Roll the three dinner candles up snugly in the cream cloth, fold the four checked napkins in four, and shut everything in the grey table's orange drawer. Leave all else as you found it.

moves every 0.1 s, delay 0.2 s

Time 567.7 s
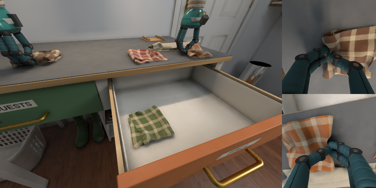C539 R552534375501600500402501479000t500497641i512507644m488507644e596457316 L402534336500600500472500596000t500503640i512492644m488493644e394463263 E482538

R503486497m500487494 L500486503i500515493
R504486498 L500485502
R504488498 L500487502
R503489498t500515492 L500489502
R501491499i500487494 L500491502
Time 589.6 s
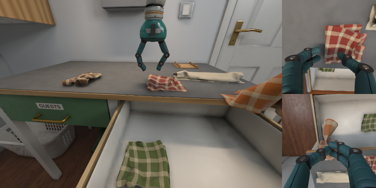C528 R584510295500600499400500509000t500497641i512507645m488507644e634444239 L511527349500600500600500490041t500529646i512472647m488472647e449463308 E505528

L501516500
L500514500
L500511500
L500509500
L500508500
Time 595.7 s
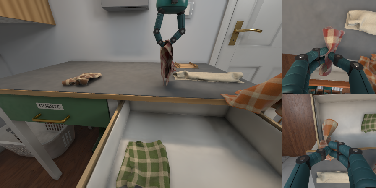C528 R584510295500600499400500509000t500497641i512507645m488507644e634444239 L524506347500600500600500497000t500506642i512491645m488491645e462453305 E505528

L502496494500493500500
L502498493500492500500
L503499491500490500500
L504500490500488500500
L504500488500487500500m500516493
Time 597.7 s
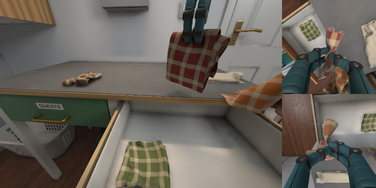C528 R584510295500600499400500509000t500497641i512507645m488507644e634444239 L534502318500600500558500581000t500505642i512492645m488492645e460445304 E505528

L508507485500484500500
L509509486500485500500
L508510487500486499500
L507510489500488499500
L505511492499491500500
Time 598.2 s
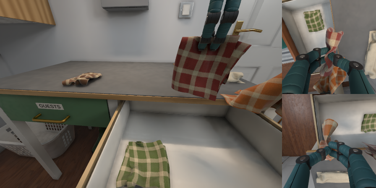C528 R584510295500600499400500509000t500497641i512507645m488507644e634444239 L538505310500600500532500595000t500505642i512492645m488492645e464445303 E505528

L504511495499493500500
L503513497500495500500
L503514499500497500500
L502516500500498500500
L502518500500498500500
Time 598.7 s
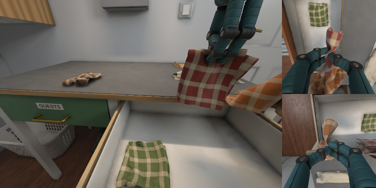C528 R584510295500600499400500509000t500497641i512507645m488507644e634444239 L541511306500600500516500599000t500505642i512492645m488492645e466448303 E505528

L502521500
L501522500500498500500
L501523500
L501523500
L501523500500499500500
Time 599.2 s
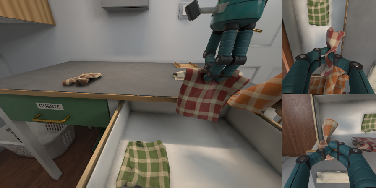C528 R584510295500600499400500509000t500497641i512507645m488507644e634444239 L542522306500600500512500599000t500505642i512492645m488492645e468453304 E505528

L501522500
L501522500500499499500
L501521500
L501519500501499500500
L501516500
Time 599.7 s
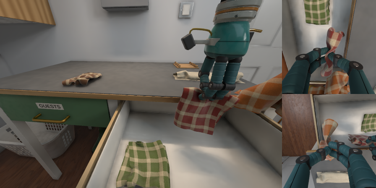C528 R584510295500600499400500509000t500497641i512507645m488507644e634444239 L542533306500600500511500599000t500505642i512492645m488492645e469460304 E505528

L501513501500499500500
L500510500
hold
L500501500
hold
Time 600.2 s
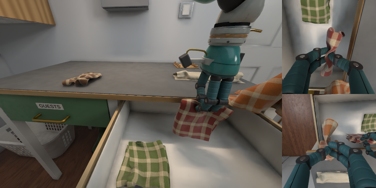C528 R584510295500600499400500509000t500497641i512507645m488507644e634444239 L543542306500600500509500600000t500505642i512492645m488492645e470465304 E505528

hold
hold
hold
hold
hold
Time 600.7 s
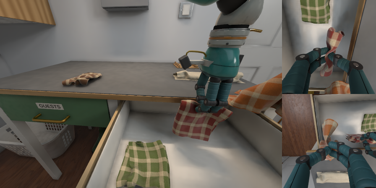C528 R584510295500600499400500509000t500497641i512507645m488507644e634444239 L543543306500600500509500600000t500505642i512492645m488492645e470465303 E505528

hold
hold
hold
hold
L500501500
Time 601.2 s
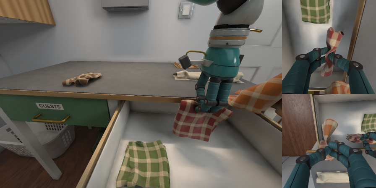C528 R584510295500600499400500509000t500497641i512507645m488507644e634444239 L543543306500600500509500600000t500505642i512492645m488492645e470465303 E505528

L500505500502500500500
L500510501504500500500
L500514502505500499500
L500516502505500499500
L500517502506500500500
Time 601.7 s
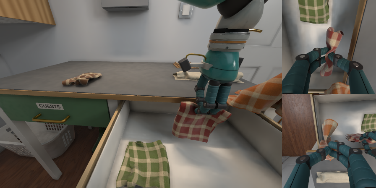C528 R584510295500600499400500509000t500497641i512507645m488507644e634444239 L543545306500600503509497600000t500505642i512492645m488492645e471466303 E505528

L501517502506500500500
L501516502505500499500
L500514501505500499500
L499511498504500499500
L499509495503500500500
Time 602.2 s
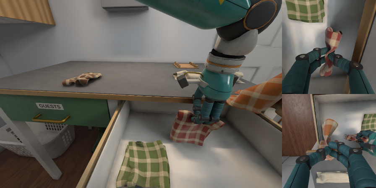C528 R584510295500600499400500509000t500497641i512507645m488507644e634444239 L543554308501599513509487599000t500505642i512492645m488492645e472469303 E505528

L500507492503499500500
L500507488
L499507486502500500500
L498508486502500500500
L499510486502500499500
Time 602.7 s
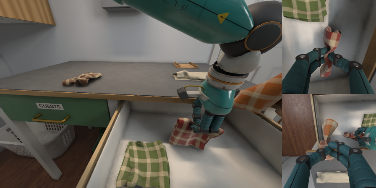C528 R584510295500600499400500509000t500497641i512507645m488507644e634444239 L543559304502598519508481598000t500505642i512492645m488493645e474471302 E505528

L499512485502500500500e506503497
L498513485502500500500
L499513485502500500500
L499513486502500500500
L499511489
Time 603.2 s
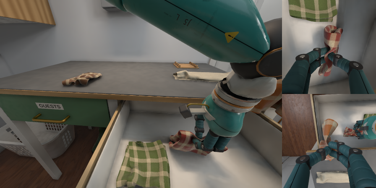C528 R584510295500600499400500509000t500497641i512507645m488507644e634444239 L542564297502597523508477597000t500505642i512492645m488493645e476473301 E505528

L499510490501500500500
L499510491
L499510491
L499510491
L499512489
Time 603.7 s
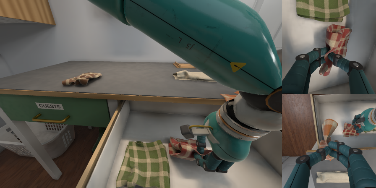C528 R584510295500600499400500509000t500497641i512507645m488507644e634444239 L541571290502597525508475596000t500505642i512492645m488493645e479477299 E505528

L499513488501500500500
L499513489
L499511490
L499509492499500500500
L500508494498500500500
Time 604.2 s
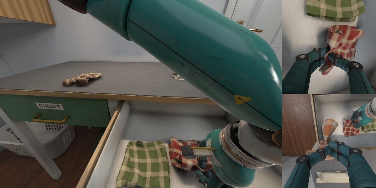C528 R584510295500600499400500509000t500497641i512507645m488507644e634444239 L541577284502597526508474596000t500505642i512492645m488493645e481482297 E505528

L500506495498500500500
L500505496497500500500
L500504497497500500500
L500503498498500500500
L500502499
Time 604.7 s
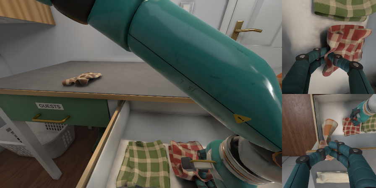C528 R584510295500600499400500509000t500497641i512507645m488507644e634444239 L541581281502597523508477597000t500505642i512492645m488493645e481486295 E505528

L500501500499500500500
hold
hold
L500501500496500500500
L499502500491500501500m500516492
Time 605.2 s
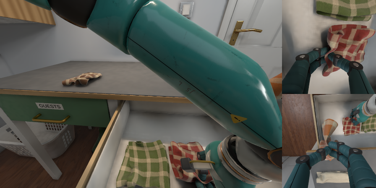C528 R584510295500600499400500509000t500497641i512507645m488507644e634444239 L541582281502598521508479597000t500505642i512492645m488492645e481486296 E505528

L499501496489500501500t500489494i500510495m500511495e494501503
L499500493490500501500t500501500i500500499m500501499
L499501494493500501500t500512503i500491501m500491501
L500501496495500500500i500492501m500492501
L500501497496500500500t500516503i500488501m500487501
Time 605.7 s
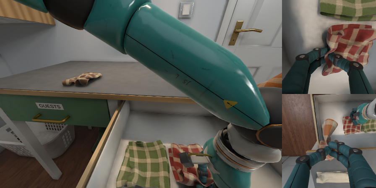C528 R584510295500600499400500509000t500497641i512507645m488507644e634444239 L540582279501600507509493599000t500506642i512492645m488492645e478487297 E505528

L500501498497500500500t500507501i500495501m500494501
L500500498498500500500t500507500i500493500m500493500
L500499498498500501500t500505500
L500500497t500506500i500494500m500495500
L500500497m500496500
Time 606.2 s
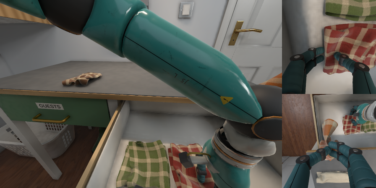C528 R584510295500600499400500509000t500497641i512507645m488507644e634444239 L540583277500600500509500600024t500521645i512481646m488480647e477489297 E505528

L499500497t500504500i500495500m500495500
L499500497
hold
hold
hold
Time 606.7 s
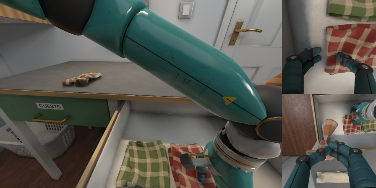C528 R584510295500600499400500509000t500497641i512507645m488507644e634444239 L540582275499600499509502600038t500528645i512473646m488473646e477489297 E505528

L500495500
L500490500501500499500
L500486500
L500484500501500500500t500501500i500499500m500498500
L500481502
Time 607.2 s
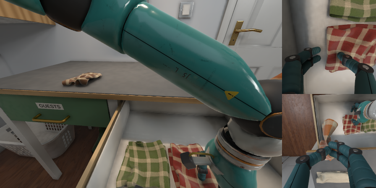C528 R584510295500600499400500509000t500497641i512507645m488507644e634444239 L540580275500600499509501600039t500529645i512472646m488473646e477487297 E505528

L500479504t500501500m500499500
L499478507
L498476510
L497474512
L496472513
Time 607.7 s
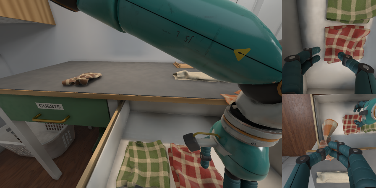C528 R584510295500600499400500509000t500497641i512507645m488507644e634444239 L540570277500600500509500600041t500530645i512472646m488471646e475481300 E505528

L494468514
L492465516
L489462518e483472507
L488462518
L489465516
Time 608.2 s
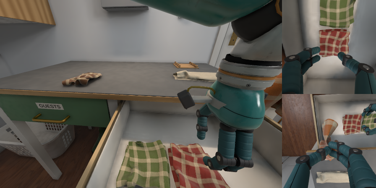C528 R584510295500600499400500509000t500497641i512507645m488507644e634444239 L536551285500600500509500600041t500530645i512472646m488471646e469470304 E505528

L491474513
L495486507
hold
L501499500
hold
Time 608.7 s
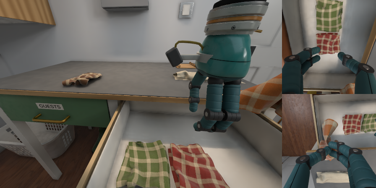C528 R584510295500600499400500509000t500497641i512507645m488507644e634444239 L532538292500600500509500600041t500530645i512472646m488471646e461460306 E505528

L500500500
hold
hold
L499501500
hold
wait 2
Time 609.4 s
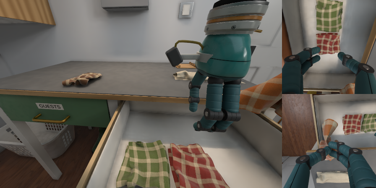C528 R584510295500600499400500509000t500497641i512507645m488507644e634444239 L532538292500600500509500600041t500530645i512472646m488471646e461460306 E505528

R500495503500499500500 L491496505
R499489507500498500500 L481491511
R498485510500497500500 L475487515
R498484511500496500500 L471485517
R498482512501495500500 L468484519
R497481512501495500500 L465483520
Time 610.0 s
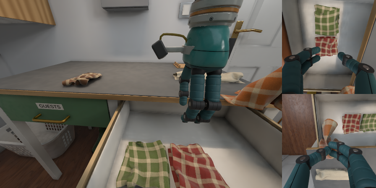C528 R584506297500600499400500507000t500497641i512507644m488507644e634444241 L525535296500600500509500600041t500530645i512472646m488471646e453457307 E505528

R497481511500495500500 L463483520
R496480511500494500500 L462484522
R495479510500492500500 L462485522
R493479509500490500500 L462487522e464488491
R491477510500488500500i500486493 L462490521e466491490
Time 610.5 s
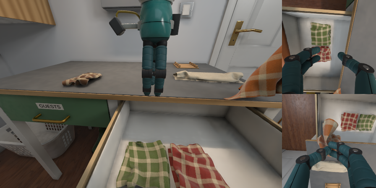C528 R582496304500600500400500497000t500497641i512507644m488507644e631442246 L506526307501600500509500600041t500530645i512472646m488471646e432452307 E505528

R489476510500487500500 L463492521
R487477510500486500500 L463495521
R485478509500485500500t500515491 L462496522
R484483509500484500500 L461498522
R483487509500484500500 L459498523
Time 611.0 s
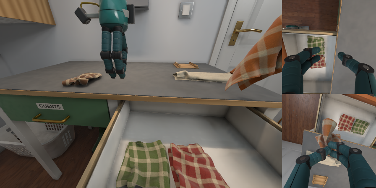C528 R577483309500600500403500474000t500497641i512506644m488507644e627440254 L485520319501600500509500600041t500530645i512472646m488471646e413449301 E505528

R481493510500485499500e487494516 L459498524
R478496510501485499500 L458498524
R474497510501484500500 L458498524e481498487
R471497511500484500500 L459498524
R468497512500484500500 L461499522
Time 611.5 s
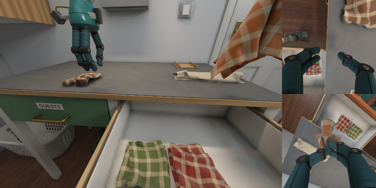C528 R567477314500600500415500447000t500497641i512506644m488507644e620437263 L463519331501600500509500600041t500530645i512472646m488471646e399449294 E505528

R466498511500484500500m500485493 L463500520
R464498511500484501500 L467498519
R463498511500484501500 L472499516
R463499511501485500500 L477499513
R463499511501486500500 L483499510
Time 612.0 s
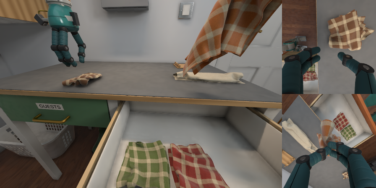C528 R549476320500600500435500424000t500497641i512505644m488507644e608437276 L442519343501600500509500600041t500530645i512472646m488471646e392450288 E505528

R464499510500487500500 L491499506
R464499510500488500500 L497500502
R464500510500489500500
R464500510501490501500
R462500510501490501500
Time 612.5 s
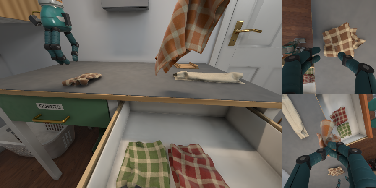C528 R529476325500600500457500410000t500498641i512505644m488507644e591436286 L435518347501600500509500600041t500530645i512472646m488471646e390451287 E505528

R460500510500490500500
R459501510500491500500
R460500510501491500500i500487494
R461500509501492500500
R463501508500493500500
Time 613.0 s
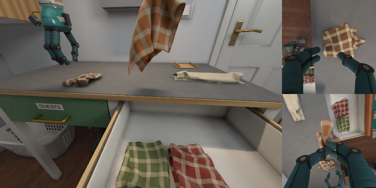C528 R508476331500600499474500403000t500498641i512505644m488507644e570436292 L435518347500600500509500600041t500530645i512472646m488471646e390451287 E505528

R467501508500493501500
R471500507501494501500t500515491
R476500506501495500500
R482500504500496500500
R491500502
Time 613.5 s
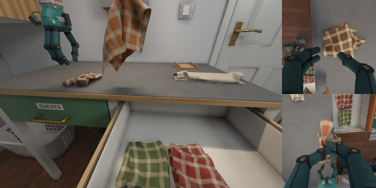C528 R489476335500600500488500401000t500497641i512504644m488507645e548437293 L435518347500600500509500600041t500530645i512472646m488471646e390451287 E505528

R497500501
R500500501501500500500
hold
hold
hold
